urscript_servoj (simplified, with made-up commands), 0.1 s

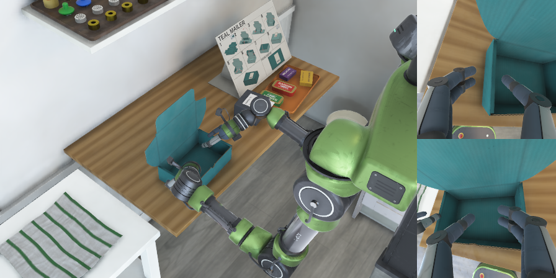R joints -6 10 98 55 -73 73, 645 -47 1012, 63 26 -73, 19 -96 -18, 40, tips 0 -29 146, 12 28 147, -12 28 147. L joints 2 5 99 52 -69 78, 638 140 975, 62 -11 -78, 7 -98 20, 46, tips 0 36 145, 12 -26 147, -12 -27 147. Torso joints 716. Base. Camera -121 861 2221, 45 -54 -71, -76 -65 0
right: servoj([-0.1067, 0.1670, 1.7143, 0.9514, -1.2721, 1.2740])
right: rq_move(174)
right: set_thumb([0.000, -0.029, 0.146])
right: set_index([0.012, 0.028, 0.147])
right: set_middle([-0.012, 0.028, 0.147])
left: servoj([0.0328, 0.0913, 1.7284, 0.9046, -1.1963, 1.3622])
left: rq_move(163)
left: set_thumb([0.000, 0.036, 0.145])
left: set_index([0.012, -0.026, 0.147])
left: set_middle([-0.012, -0.027, 0.147])
set_torso([0.716])
set_base([0.000, 0.000, 0.0000])

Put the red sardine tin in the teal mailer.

right: servoj([-0.1107, 0.1509, 1.7667, 0.8702, -1.2558, 1.4320])
left: servoj([0.0381, 0.0899, 1.7688, 0.8951, -1.2251, 1.3922])
left: rq_move(172)
left: set_thumb([0.000, 0.029, 0.145])
left: set_index([0.012, -0.028, 0.147])
set_base([0.000, 0.000, -0.0001])
